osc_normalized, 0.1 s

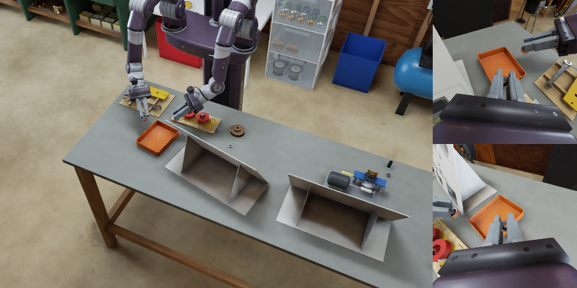R 553 -82 116, 63 55 -54, 66 -75 1, 15. L 502 57 127, 60 -60 -53, -71 -71 -1, 14. Base. Camera 1619 757 1452, -59 -27 -76, -42 91 1

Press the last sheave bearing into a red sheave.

[-0.062, 0.027, 0.016, -0.001, -0.005, 0.020, 1.00, 0.000, 0.000, 0.000, 0.000, 0.000, 0.000, 1.00, 0.000, 0.000, 0.000]
